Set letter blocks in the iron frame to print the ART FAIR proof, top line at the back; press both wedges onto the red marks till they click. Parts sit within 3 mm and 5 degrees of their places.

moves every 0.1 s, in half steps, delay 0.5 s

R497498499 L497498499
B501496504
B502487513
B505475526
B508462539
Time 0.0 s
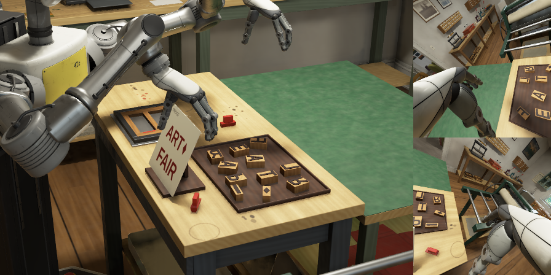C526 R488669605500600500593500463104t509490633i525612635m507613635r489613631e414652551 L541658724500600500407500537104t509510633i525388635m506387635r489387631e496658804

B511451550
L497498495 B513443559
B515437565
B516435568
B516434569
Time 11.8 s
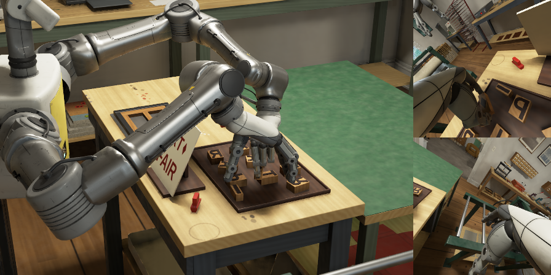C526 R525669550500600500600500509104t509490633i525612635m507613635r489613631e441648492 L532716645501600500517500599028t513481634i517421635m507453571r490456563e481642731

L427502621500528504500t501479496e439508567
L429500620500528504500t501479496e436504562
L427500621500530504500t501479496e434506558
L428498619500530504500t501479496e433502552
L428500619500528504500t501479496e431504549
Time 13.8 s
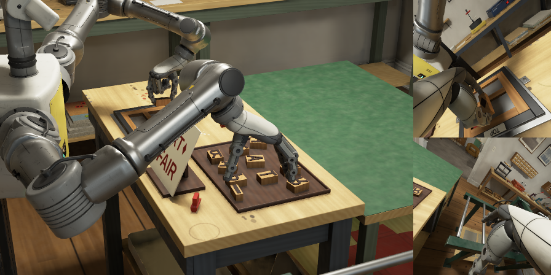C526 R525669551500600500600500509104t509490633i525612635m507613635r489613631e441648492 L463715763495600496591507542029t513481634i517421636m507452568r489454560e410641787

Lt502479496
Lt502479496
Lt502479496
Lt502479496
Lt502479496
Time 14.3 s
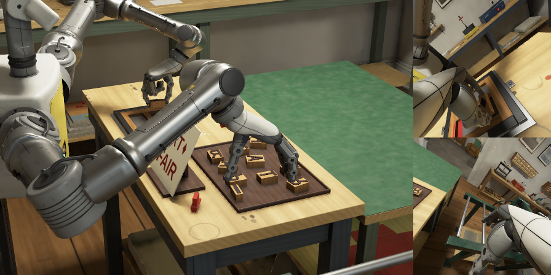C526 R525669551500600500600500509104t509490633i525612635m507613635r489613631e441648492 L459721769493600497593507536029t513481634i517421636m507452568r489454560e408642788

L499500498t502479496
Lt502479496
L499498498t502479496
Lt502479496
Lt502479496i502520495
L496502500500498500500t502479496
L493510499500496500500t502479496
L493516499500496500500t502479496
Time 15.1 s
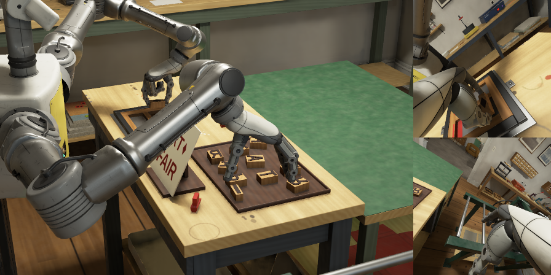C526 R525669551500600500600500509104t509490633i525612635m507613635r489613631e441648492 L459721769493600497593507536029t513481634i517421636m507452568r489454560e408642788

L495516498t502479496
L497512499t502479496
L497508499t502479496
L500506500t502479496
L500504500t502479496
L501502502t502479496
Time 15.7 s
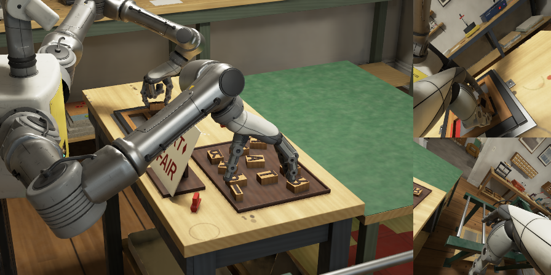C526 R525669551500600500600500509104t509490633i525612635m507613635r489613631e441648492 L458723769493600497592507538029t513481634i516421635m507452568r489454560e408643788

L501504502t502479496
L498506501502500495500t501480496
L495506503503500489500t501480496
L493504504505500488500t501481496
L493504504504500491500t501481496i503521495
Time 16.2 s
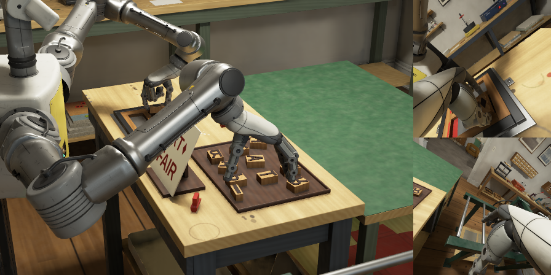C526 R525669551500600500600500509104t509490633i525612635m507613635r489613631e441648492 L458725769493600497592508538029t513481634i516421635m507452568r489454560e409643788

L495506503t501481496
L498508501501500497500t501480496
L498508501t501480496
L498508501t501480496
Lt501480496
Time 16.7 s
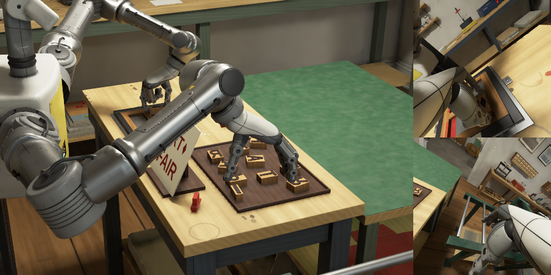C526 R525669551500600500600500509104t509490633i525612635m507613635r489613631e441648492 L458727769499600499593501538028t513481634i516420635m507452568r489454560e406643788

Lt501480496
Lt501480496
Lt501490499i501510499
L501504502t500499500i500501500
L501502502t500501500i500499500
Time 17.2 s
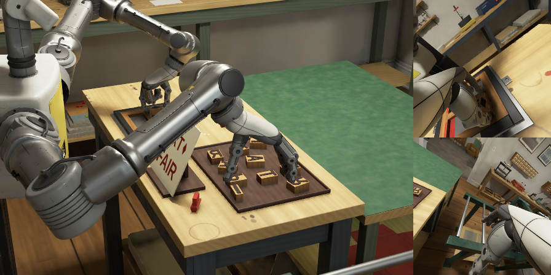C526 R525669551500600500600500509104t509490633i525612635m507613635r489613631e441648492 L458727770500600500593500538029t513481634i517421635m507452568r489454560e405643788

L503500501
Lt500501500i501500500
R497498499 L503500501500502500500t500502500i501500500
L502498499t499503500i500499500
L500498500t500502500
L498492501
L498480501
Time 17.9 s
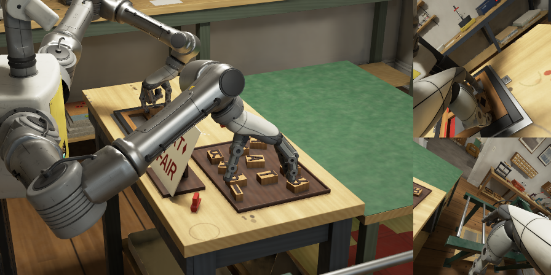C526 R525669551500600500600500509104t509490633i525612635m507613635r489613631e441648492 L458727770500600500593500538031t513482634i517418635m507452568r489454560e406643788

L502470495
L508468485i500501500
L521468468i500499500m500500502r500501502e527492495
L539468445m500501506r500501505e545492491
L557474424r501503507
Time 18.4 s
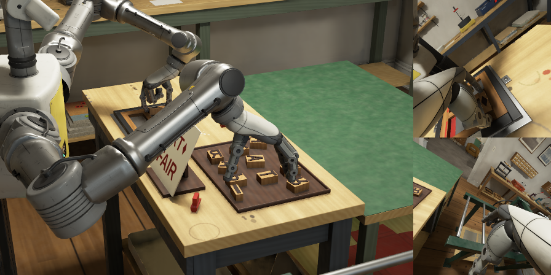C526 R525669551500600500600500509104t509490633i525612635m507613635r489613631e441648492 L459726770500600500593500537035t513484634i517415635m507452568r489454560e406643788

L569486404t500499500m500500507r501502507
L576496393m500500506r500501505
L579500389m500500506r500500504
L581500388e613512457
L580498387499502498500e613510448
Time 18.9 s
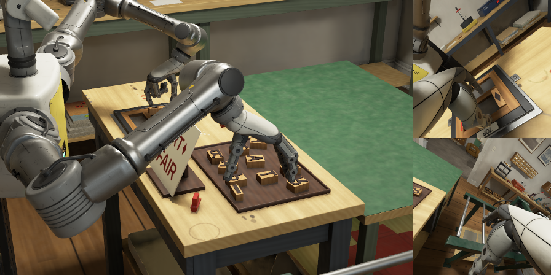C526 R525669551500600500600500509104t509490633i525612635m507613635r489613631e441648492 L465718762500600500593500537034t513485634i517415635m507452572r489455564e410641787

L580498387e611512440
L580500387e608512430
L581500388
L581500388
L581498388e596518408
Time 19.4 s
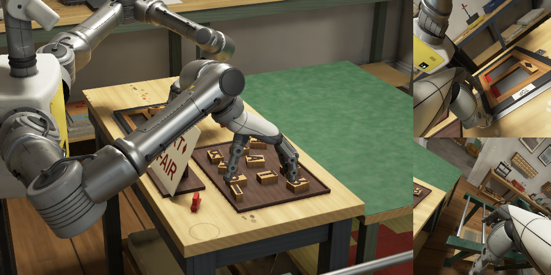C526 R525669551500600500600500509104t509490633i525612635m507613635r489613631e441648492 L487717732499600501593500536034t513484634i517415635m507453580r489456571e441644777

L581500388e589516400
L581500388498502496500e584518391
L581500388e578522383
L582500390e570524373
L580500391e559524366
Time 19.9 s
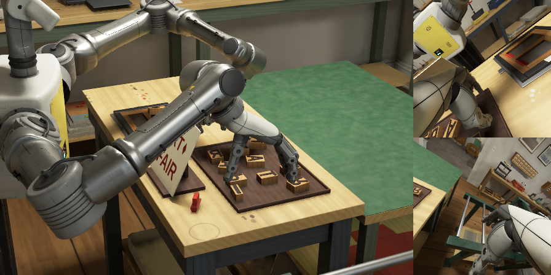C526 R525669551500600500600500509104t509490633i525612635m507613635r489613631e441648492 L508717703499600501593501536034t513484634i517415635m507453580r489456571e466647757

L575500398e550526362
L563500411e539524365
L548500433e524518385
L532498458
L516498480
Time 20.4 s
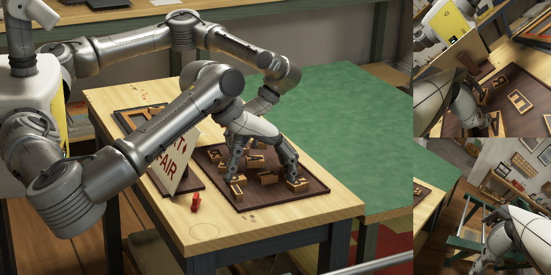C526 R525669550500600500600500509104t509490633i525612635m507613635r489613631e441648492 L527717677499600500594501535034t513484634i517415635m507453580r489456571e482651734

L504500495
hold
hold
hold
hold
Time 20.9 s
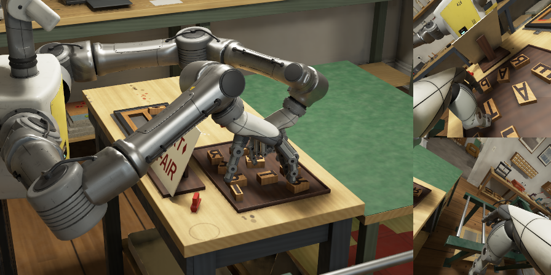C526 R525669550500600500600500509104t509490633i525612635m507613635r489613631e441648492 L540717658499600500594501535034t513484634i517415635m507453580r489456571e490655705

hold
hold
L496498505
hold
hold
